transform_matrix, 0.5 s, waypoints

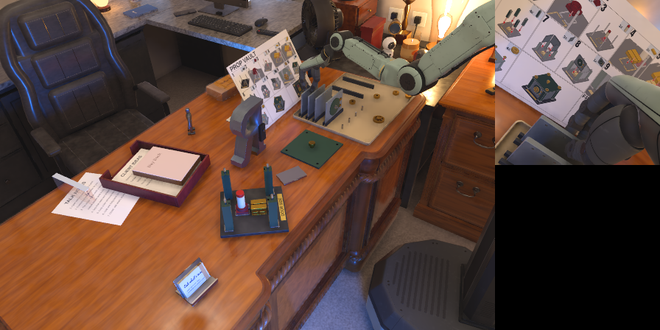R 688 -334 111, 1 0 -100, 96 -29 1, 1, tips 19 46 149, 32 66 151, 9 67 149, -13 51 68. Base. Camera 272 1117 983, 35 -68 -65, -91 -40 -8
matrix: 0.295 0.956 0.005 0.688 0.956 -0.295 -0.002 -0.334 -0.001 0.006 -1.000 0.111; gripper: 0.001; thumb: 0.019 0.046 0.149; index: 0.032 0.066 0.151; middle: 0.009 0.067 0.149; ring: -0.013 0.051 0.068
base: 0.000 0.000 0.000

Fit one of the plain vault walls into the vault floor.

matrix: 0.293 0.956 0.005 0.688 0.956 -0.293 -0.003 -0.335 -0.001 0.005 -1.000 0.140; gripper: 0.000; thumb: 0.023 0.074 0.137; index: 0.028 0.050 0.145; middle: 0.007 0.054 0.144; ring: -0.013 0.052 0.068
